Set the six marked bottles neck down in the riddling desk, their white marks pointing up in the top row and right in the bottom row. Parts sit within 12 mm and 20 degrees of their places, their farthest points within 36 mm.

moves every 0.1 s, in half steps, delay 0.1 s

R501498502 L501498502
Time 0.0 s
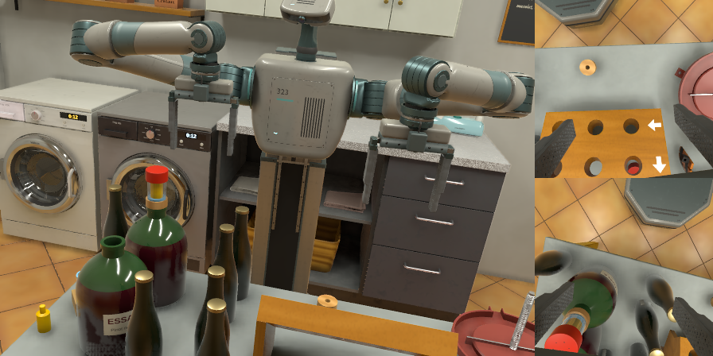C522 R469599528500600500600500491128e393546565 L578602477500600500600500491128e645548527

R501496502 L501496502
R501488502e501492497 L501488502e497492497
R501476502e501480497 L499476503e497480497
R502464504e501466497 L499464503e497466497
R502454504e501456497 L500452504e497456497
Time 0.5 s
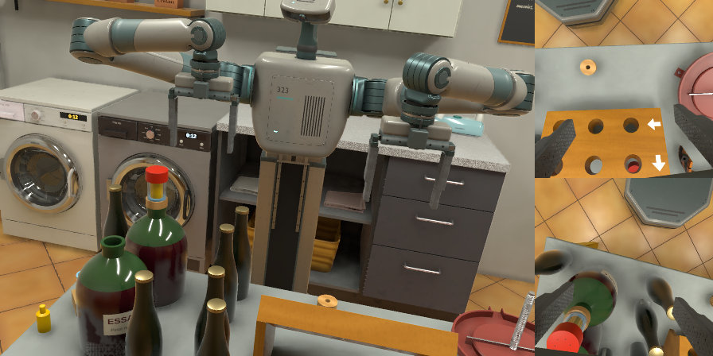C522 R469597528500600500600500491128e393544565 L578600476500600500600500491128e645546527

R500442504e501450497 L502442504e497450497
R499432503e503444497 L502432504e495444498
R501432502e503444497 L501432502e495444498
R501438502e503446497 L501438502e495446498
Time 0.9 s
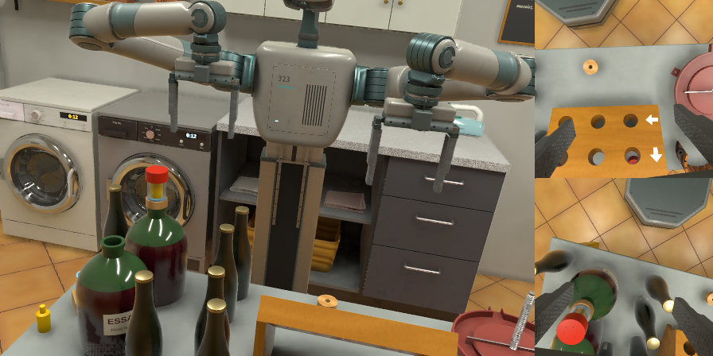C522 R468587528500600500600500491128e393535565 L578590477500600500600500491128e645538527

R501446502e503450497 L501446502e495450498
R501452502e501454497 L501452502e497454497
R501450502e501452497 L501450502e497452497
R502450504e501452497 L499448503e497452497
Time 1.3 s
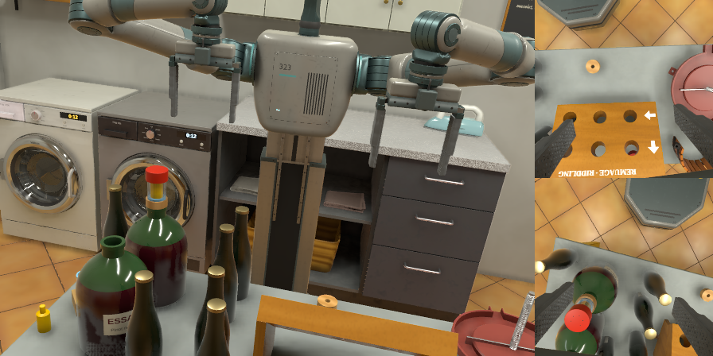C522 R468578528500600500600500491128e393526566 L578581476500600500600500491128e645528527

R502450504e501452497 L500448504e497452497
R502448504e503452497 L500448504e497452497
R501448502e503452497 L502448504e497452497
R501448502e503454497 L501450502e497454497
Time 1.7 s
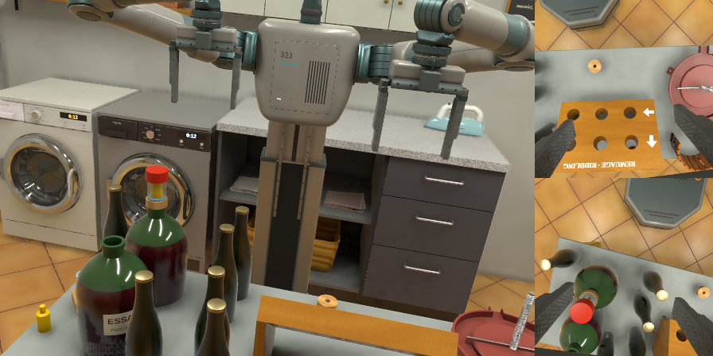C522 R469569528500600500600500491128e393518566 L578572477500600500600500491128e645520527

R501452502e501456497 L501452502e496456495
R501450502e501454497 L501450502e496454495
R501448502e501452497 L501448502e496452495
R500448504e501452497 L501448502e497450497
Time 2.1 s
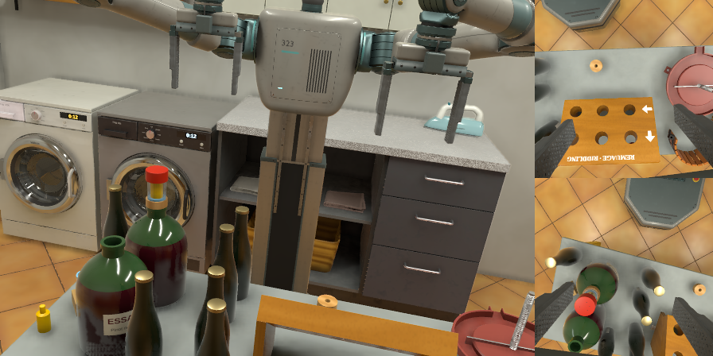C522 R469561528500600500600500491128e393509566 L578564476500600500600500491128e645511527

R500448504e501452497 L502448504e497450497
R502448504e501452497 L502448504e497450497
R501450502e503452497 L502448504e497452497
R501450502e503452497 L501448502e496454495
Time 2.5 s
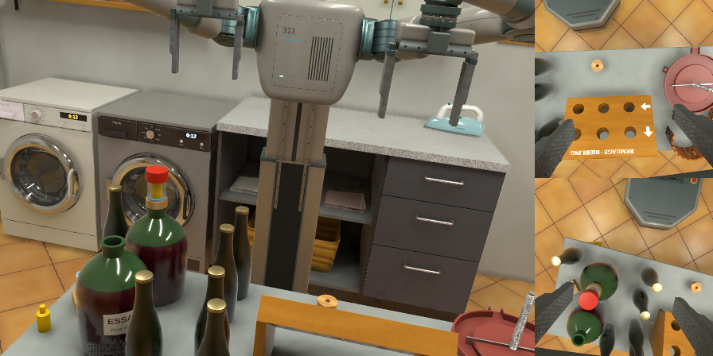C522 R468552528500600500600500491128e393500566 L578555477500600500600500491128e645502527

R501450502e502452495 L501450502e496454495
R501454502e500454496 L499456503e496454495
R502466504e500464496 L500466504e496462495
R502480504e500480496 L500480504
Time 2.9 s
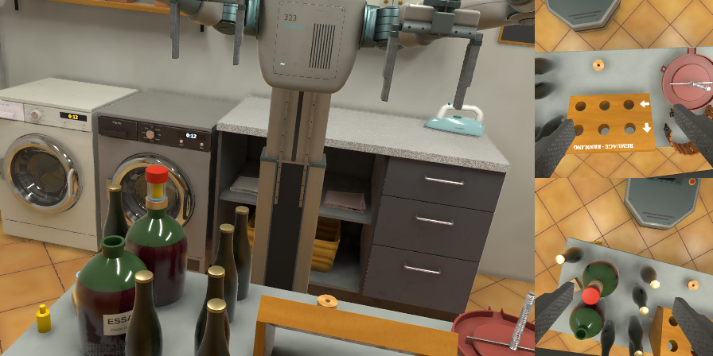C522 R469544528500600500600500491128e393492565 L578547476500600500600500491128e645494527

Re501490497
L501496502
hold
hold
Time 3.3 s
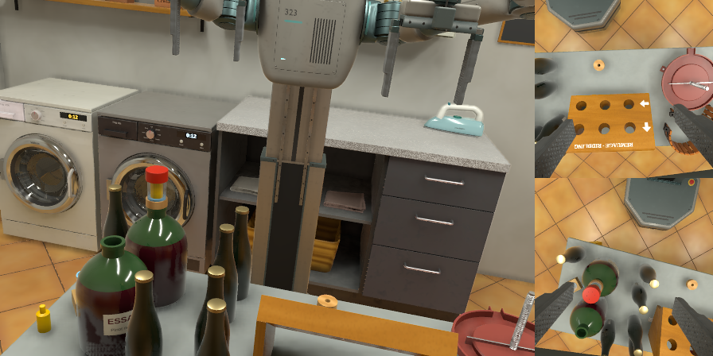C522 R469543528500600500600500491128e393489565 L578546476500600500600500491128e645491527

hold
R502498504500504500460 L500498504498496501460
R503504501500508500460 L499500507499492503460
R504510500500516500460 L496504511500484504478
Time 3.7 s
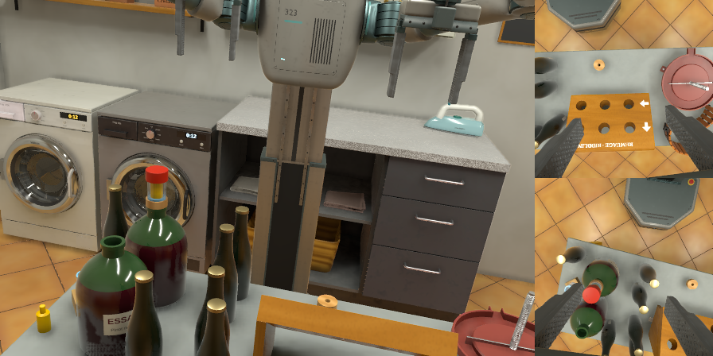C522 R469543528500600500599500490092e393489566 L578545477500600500600500492092e646491527

R507518497500524500477 L493506514501476508500
R511526495500534500500 L490510517500468511500
R515532493500542500500 L488512518499462513500
R517534494500546500500 L487514521500456515500
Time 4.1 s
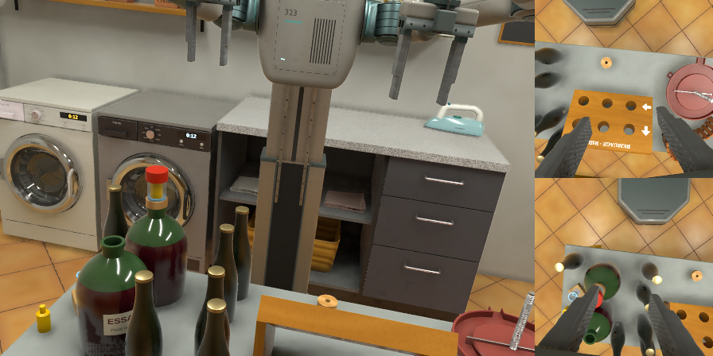C522 R470547527500600500597500475065e394489564 L576547478495600500600505506085e648492528

R517536494498548501500 L486516522501454517500
R516536493498550501500 L486516524503454516500
R516538493500550500500e511504484 L484516523504454518500
R514538492500550500500e512506484 L484516523506454517500
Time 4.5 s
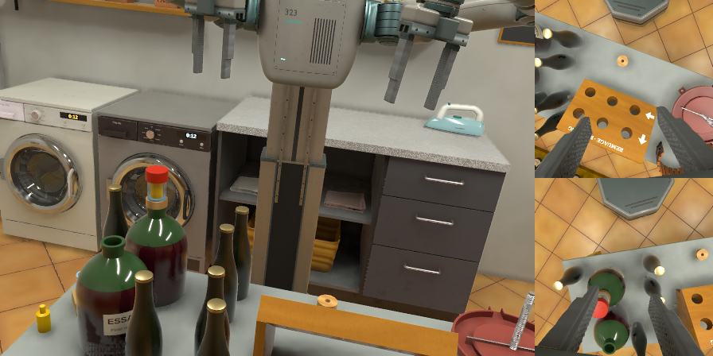C522 R473553526500600500585500448065e395491562 L574550482486599498593514533085e653495530

R516538491500548500500 L483516521506454517500
R516538493500548500500 L483514521508454518500e524514514
R516538493500550500500 L483514521508454518500e521512513
R515538493499550498500 L481514522509456520500e521514513
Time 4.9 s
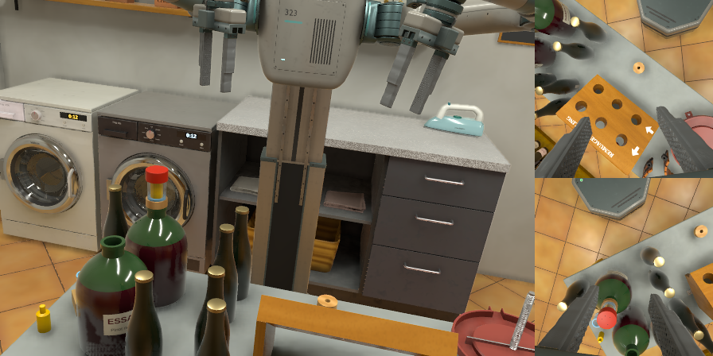C522 R475560524500600501567501425065e398492559 L571553485477597496579521558085e657498533

R515538493497550499500 L481514522509456520500
R515538493498548501500 L481512522512458521500
R516538493498548501500 L481512522513458520500
R516538491500550500500 L482512519513458520500
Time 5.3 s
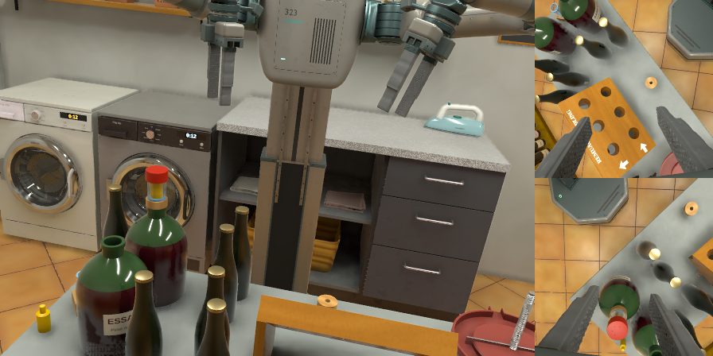C522 R478567522500600500542500409065e399494556 L568556488467594495558525577085e662500536

R514538492500550500500 L482514519515458519500
R514536492499550498500 L482514519516458521500
R515538493500548500500e514510483 L480512520517458523500
R515538493500548500500 L480510520519460522500e520520515
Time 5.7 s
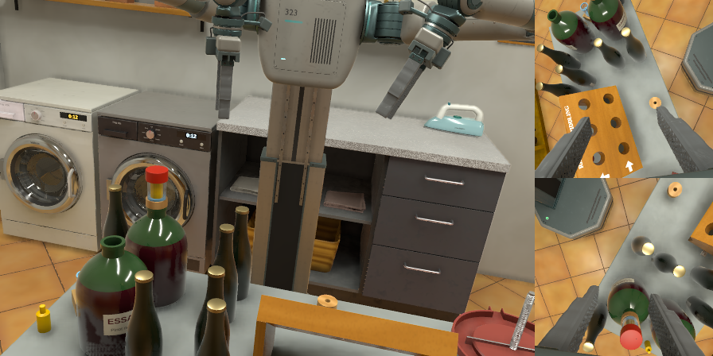C522 R480574520500600500513500401065e402497553 L565559491457590493534523591085e666504538

R515538493500548500500 L480510520519462522500e517518514
R516536493500550500500 L482512519521462523500e517520514
R514538492497550499500 L482512519521462523500e521522517
R514538492498550501500 L480510520524464524500
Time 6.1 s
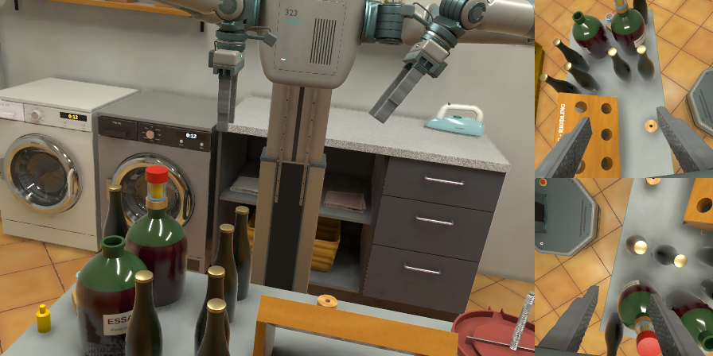C522 R483581519500600501484501401065e405498550 L561561494447585492509514599085e670507542

R515540493500550500500 L480510520524464524500
R515538493500548500500 L482510519526466524500
R515538493499548498500 L484510518527466525500
R515538493497548499500 L484510518528468525500
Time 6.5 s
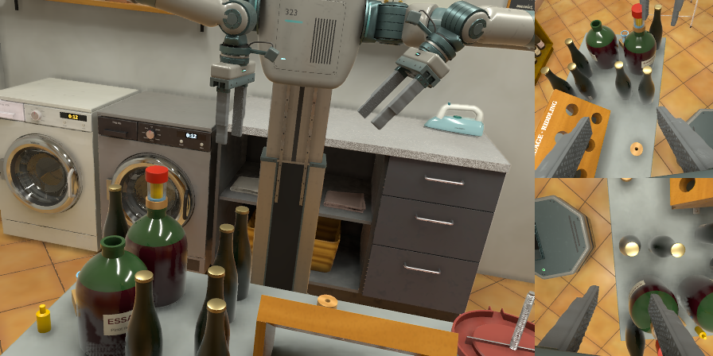C522 R486587517500600501456500410065e408502546 L558563496437578492486499599085e673511545

R514538492500550500500 L483508521529470526500
R514538492500550500500 L485506520531472526500
R514538492500550500500 L487506519531472526500
R515538493500548500500 L487508519533474525500
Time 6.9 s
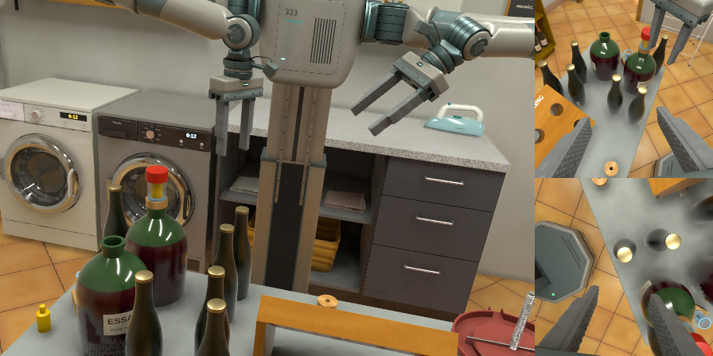C522 R488594515500600501432500427065e410506543 L556565499428569493471479593085e677516548

R515538493498548501500 L487508521533476525500
R514538492498550501500e517520484 L489506520534478527500
R514538492497550499500e518520486 L491504519534478527500
R514538492499550498500 L494504520536480528500
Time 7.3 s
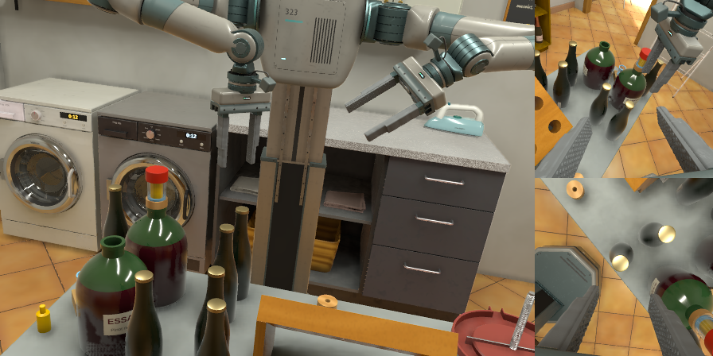C522 R491601513500600500413500450065e413510541 L554566502419558495463456582085e680520552

R515538493500548500500 L495506522538482527500
R514536492500548500500 L496504521538484527500
R515538493500548500500 L501504522538486527500
R512542492500548500500 L503502523540488526500
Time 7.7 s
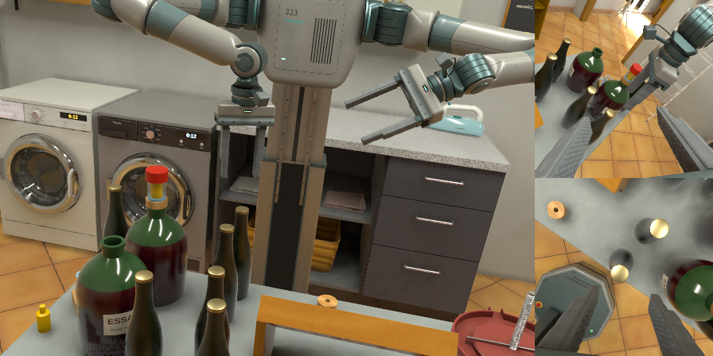C522 R494608512500600501403500477065e416514538 L553567505411546497463433565085e682526556

R513546494500544500500 L504502524540490526500
R511548495498536501500 L507500525540492526500
R507550497498528501500 L511502526540494526500
R504546498497518499500 L516500526541496528500
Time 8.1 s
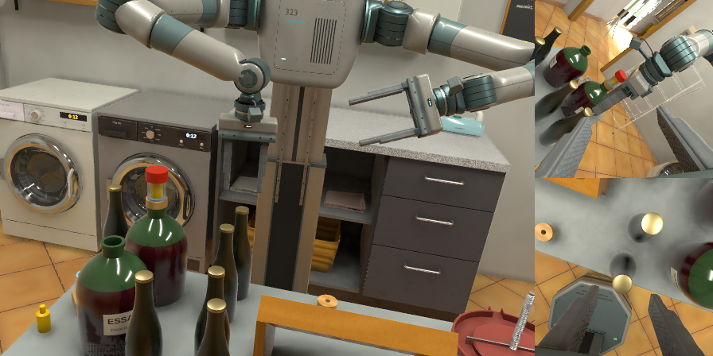C522 R496616510500600501400500502065e419520536 L555568509405532501472415544085e684533560

R501538502499510498500e509522496 L521500528543498527500
R498524501e505512498 L524498529543500527500
R499512503500502500500 L528498529540502526500
L527498527537502523500e506520519
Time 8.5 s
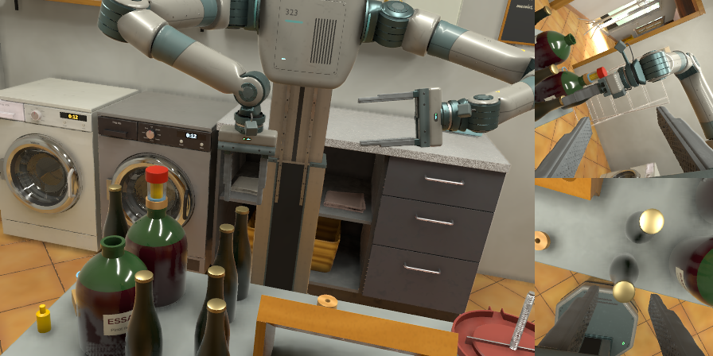C522 R496622510500600500400500509065e421524536 L559568513401515506486403521085e686540566

L527498525531502521500
L522496519524502515500
L515498515516502512500
L507498510510502507500
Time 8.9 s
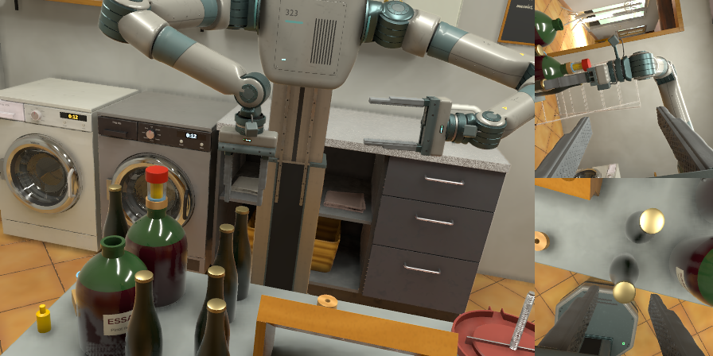C522 R497623510500600500400500509065e421525535 L564568517400502508498400503085e688543570

hold
hold
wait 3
R495498504 L496496506
hold
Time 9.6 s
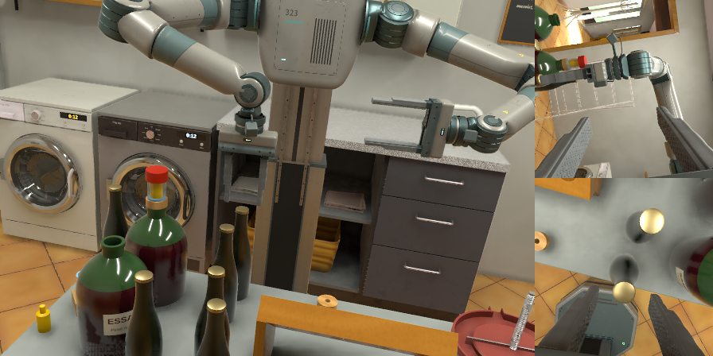C522 R496623510500600500400500509065e421525535 L564568517400500509500400500085e688543570

hold
R497498503 L497496503
hold
R499498503
hold
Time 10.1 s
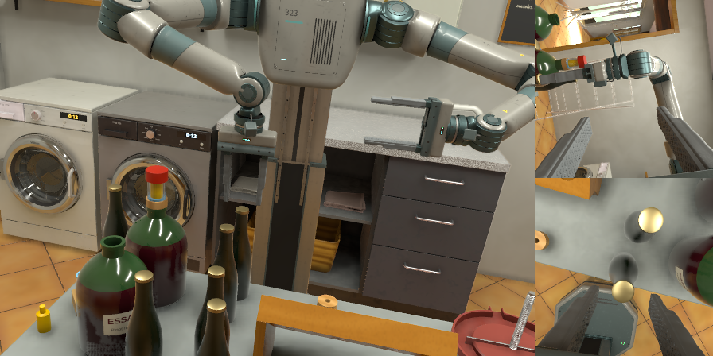C522 R496623510500600500400500509065e421525536 L564568518400500509500400500085e688543571

R499500503
R499504503
R498512501
R500522500
R500532500
R500540500
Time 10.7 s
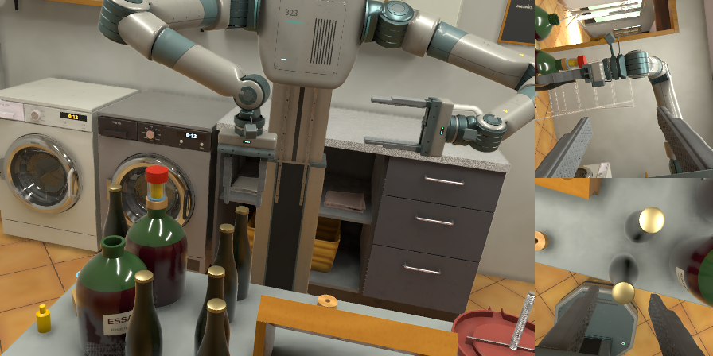C522 R496625510500600500400500509065e421526535 L564568518400500509500400500085e688543571

R498542501
R498542501
R498538501
R498534501
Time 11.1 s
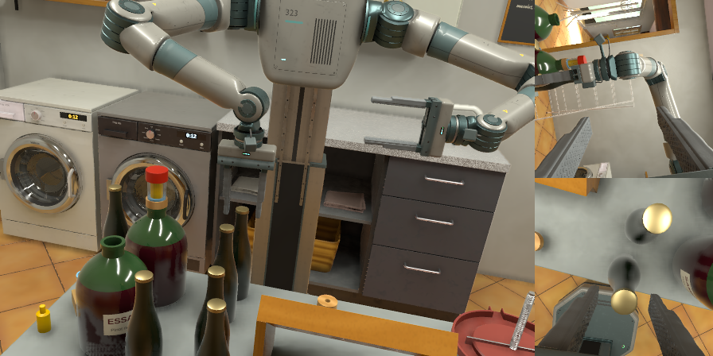C522 R496632510500600501400500509065e422531535 L564568518400500509500400500085e688543571

R497530503
R499528503
R499524503
R499520503
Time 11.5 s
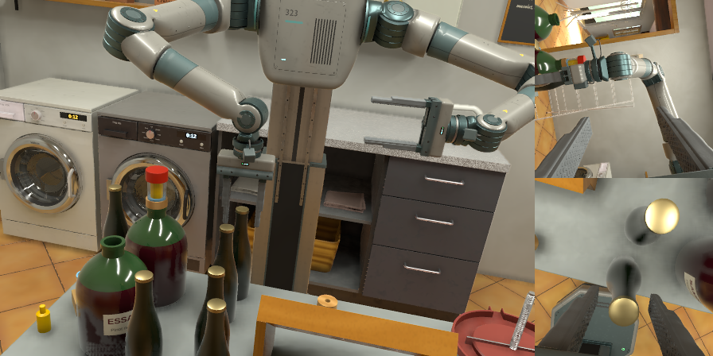C522 R496637510500600500400500509065e423535535 L564568518400500509500400500085e688543571

R498514501
R498510501
hold
hold
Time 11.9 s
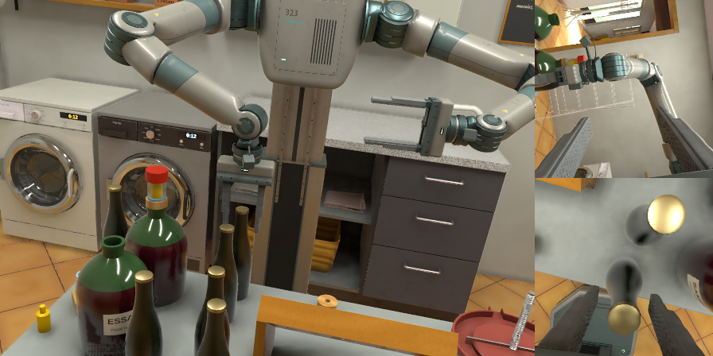C522 R496641509500600500400500509065e424537535 L564568518400500509500400500085e688543571

hold
R497498503499500498460
R497498503499500498460
R497498503500500500460
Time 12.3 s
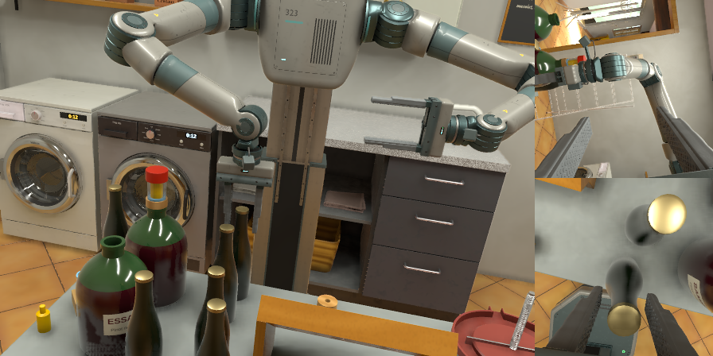C522 R496641509500600500400500509041e424537535 L564568518400500509500400500085e688543571

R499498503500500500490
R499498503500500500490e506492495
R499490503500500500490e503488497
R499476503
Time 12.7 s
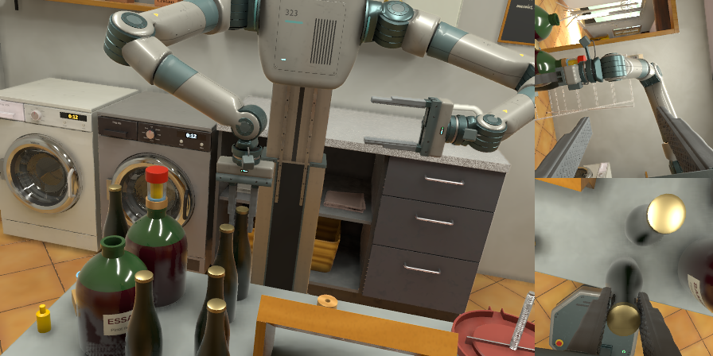C522 R496641509500600500400500509034e424537535 L564568518400500509500400500085e688543571

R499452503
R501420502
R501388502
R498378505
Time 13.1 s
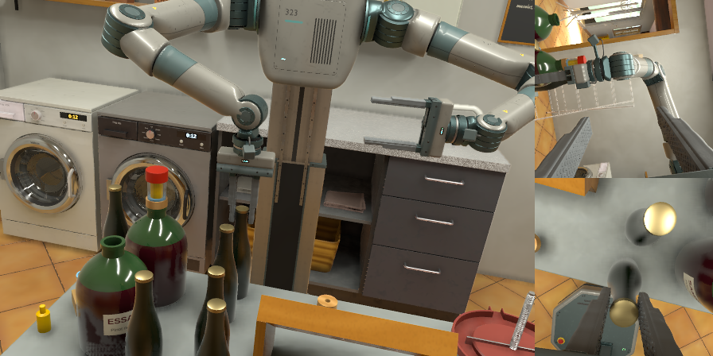C522 R496633509500600500400500509035e423532535 L564568517400500509500400500085e688543571

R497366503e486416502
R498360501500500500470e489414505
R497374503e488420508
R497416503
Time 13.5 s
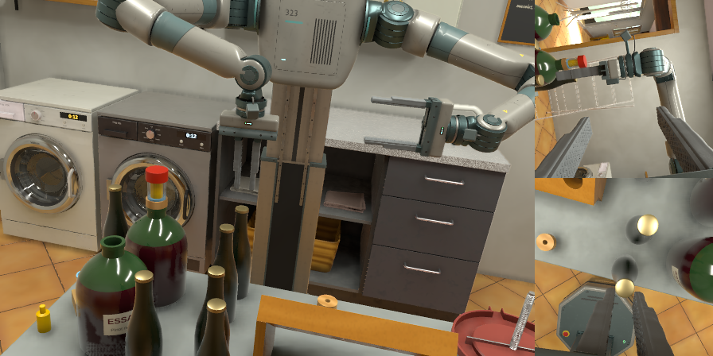C522 R497608509500600499400501509024e419516537 L564568518400500509500400500085e688543571

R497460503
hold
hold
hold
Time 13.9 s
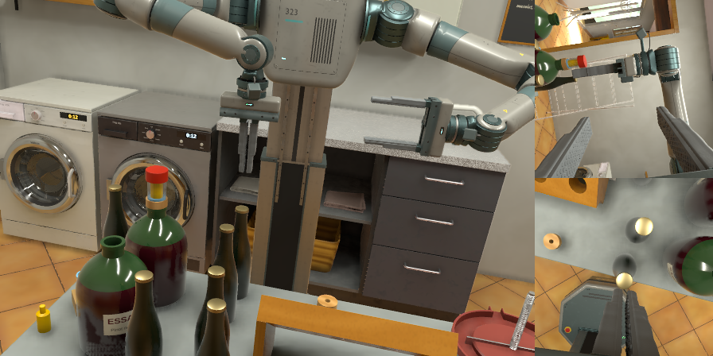C522 R496603510500600500400500509000e419512537 L564568518400500509500400500085e688543570

R499506503500500500540
R497518503500500500540
R497538503500500500540
R497556503500500500525
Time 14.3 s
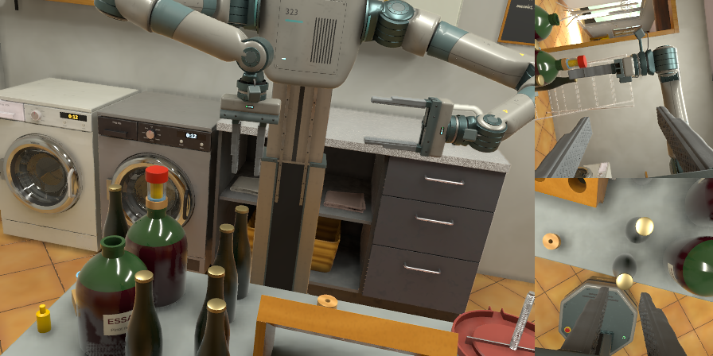C522 R496605510500600500400500509054e419513537 L564568518400500509500400500085e688543570

R497574503
R497586503
R497590503
R499584503e515548493
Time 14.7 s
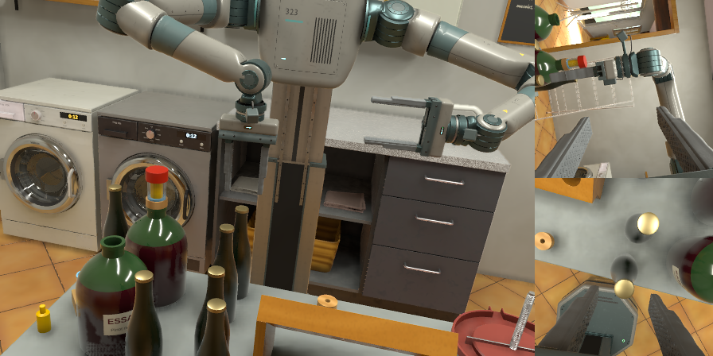C522 R496619510500600500400500509065e420523536 L564568518400500509500400500085e688543570

R498572501e515544495
R499560503e514536496
R499548503
R497544503
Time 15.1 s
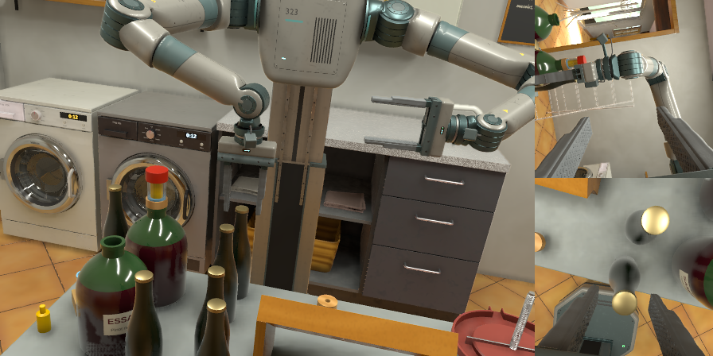C522 R497630510500600500400500509065e422528535 L564568518400500509500400500085e688543571

R496536502
R496532502
R499528503
R499526503
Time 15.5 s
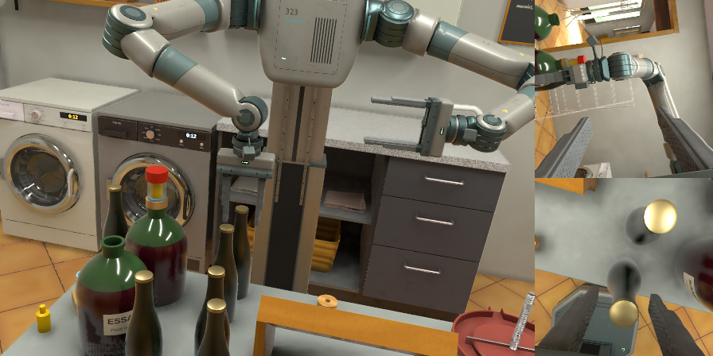C522 R496637509500600500400500509065e423533535 L564568518400500509500400500085e688543570

R499522503
R498518501
hold
R499506503
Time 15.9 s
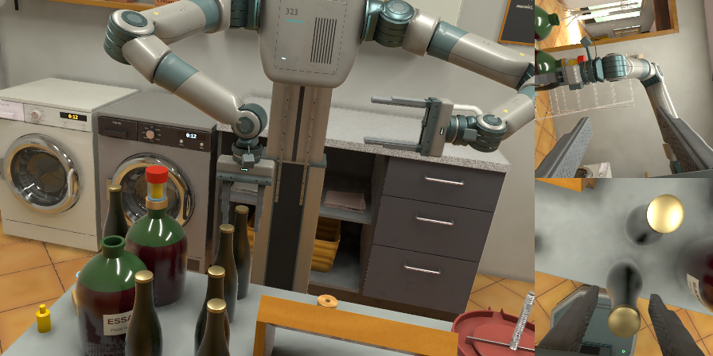C522 R496641509500600500400500509065e424536535 L564568518400500509500400500085e688543570

hold
hold
hold
R497498503500500500460
R497498503500500500460
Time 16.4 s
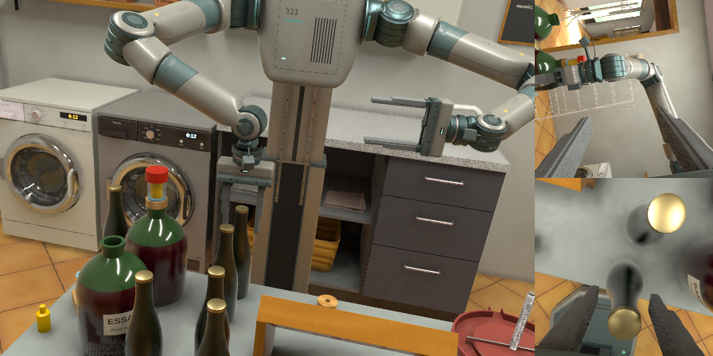C522 R496641509500600500400500509065e424537535 L564568518400500509500400500085e688543570

R497498503500500500460
R499498503500500500467
hold
R499488503
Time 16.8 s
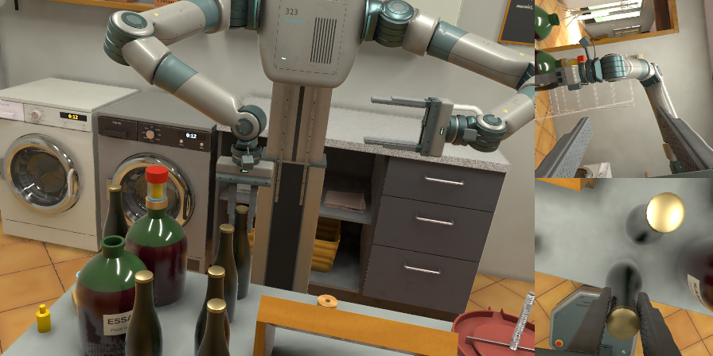C522 R496641510500600500400500509034e424537536 L564568518400500509500400500085e688543570

R499474503
R499448503
R500416500e491444495
R502384499
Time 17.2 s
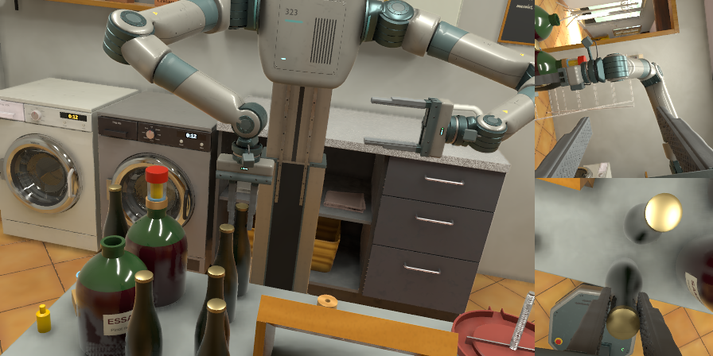C522 R496638510499600501400499509034e424536535 L564568517400500509500400500085e688543571

R501356502
R499342503
R499340503
R499346503e489410509
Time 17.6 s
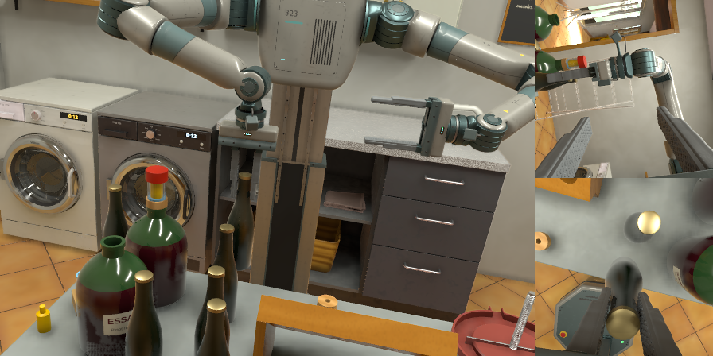C522 R496616510499600500400499509034e421523536 L564568518400500509500400500085e688543571

R499348503e488416512
R501350502e489416514
R502356504498500495500e487422519
R502374505497500488500e478438525
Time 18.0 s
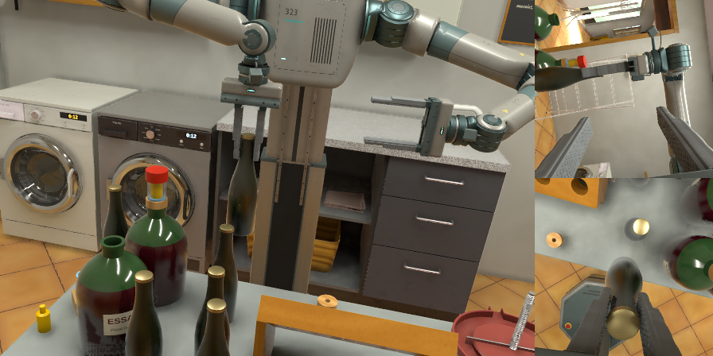C522 R496592510499600501400499509034e418508538 L564568517400500509500400500085e688543571

R503396507498500481500e464462532
R504424509497500473500e449490538
R508448512497502464500e437512546
R510468513494502457500e429536552
